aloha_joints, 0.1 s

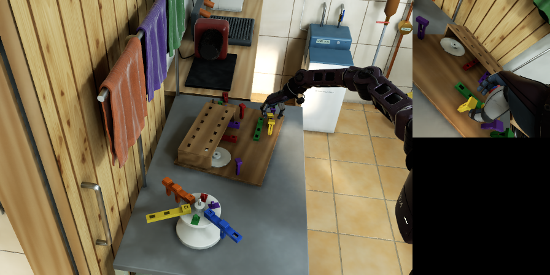R joints 76 78 -109 47 144 -37 -55, 436 -611 109, 0 0 -100, 100 -3 0, 39, tips 13 14 105, 20 65 105, 5 65 105, -8 34 56, -18 33 50. Torso joints 752. Base. Camera 508 715 1093, 11 -75 -65, -99 -16 2
[1.328, 1.360, -1.902, 0.828, 2.519, -0.642, -0.964, 0.48, 0.013, 0.014, 0.105, 0.020, 0.065, 0.105, 0.005, 0.065, 0.105, -0.008, 0.034, 0.056, -0.018, 0.033, 0.050, 0.752, 0.000, 0.000, 0.000]

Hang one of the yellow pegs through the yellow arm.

[1.244, 1.315, -1.859, 0.737, 2.620, -0.675, -1.074, 0.48, 0.013, 0.014, 0.105, 0.020, 0.065, 0.105, 0.005, 0.066, 0.105, -0.008, 0.034, 0.055, -0.017, 0.033, 0.050, 0.752, 0.000, 0.000, 0.000]
